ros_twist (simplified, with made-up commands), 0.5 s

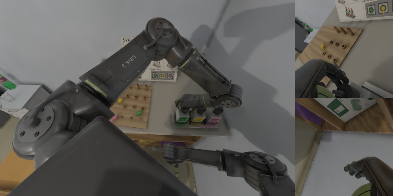R 242 -76 687, -36 -56 -75, 91 -4 -40, 96, tips 15 -12 123, 21 106 124, 4 106 125, -13 107 122, -28 104 102. L 430 66 937, -2 -1 -100, 5 -100 1, 43, tips 15 -18 124, 24 -76 125, 6 -76 125, -10 -40 66, -21 -39 59. Base. Head 37 53. Camera 83 46 1418, 47 36 -80, 61 -79 0

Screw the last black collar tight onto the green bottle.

right_twist: {linear: {x: 0.000, y: 0.000, z: 0.000}, angular: {x: 0.00, y: 0.00, z: 0.00}}
right_gripper: {position: 0.096}
right_thumb: {thumb_x: 0.000, thumb_y: 0.000, thumb_z: 0.000}
right_index: {index_x: 0.000, index_y: 0.000, index_z: 0.000}
right_middle: {middle_x: 0.000, middle_y: 0.000, middle_z: 0.000}
right_ring: {ring_x: 0.000, ring_y: 0.000, ring_z: 0.000}
right_little: {little_x: 0.000, little_y: 0.000, little_z: 0.000}
left_twist: {linear: {x: 0.004, y: 0.001, z: 0.003}, angular: {x: 0.00, y: -0.02, z: 0.36}}
left_gripper: {position: 0.042}
left_thumb: {thumb_x: 0.000, thumb_y: 0.000, thumb_z: 0.000}
left_index: {index_x: 0.000, index_y: 0.000, index_z: 0.000}
left_middle: {middle_x: 0.000, middle_y: 0.000, middle_z: 0.000}
left_ring: {ring_x: 0.000, ring_y: 0.000, ring_z: 0.000}
left_little: {little_x: 0.000, little_y: 0.000, little_z: 0.000}
cmd_vel: {linear: {x: 0.000, y: 0.000}, angular: {z: 0.000}}
head: {pan: 0.00, tilt: 0.00}
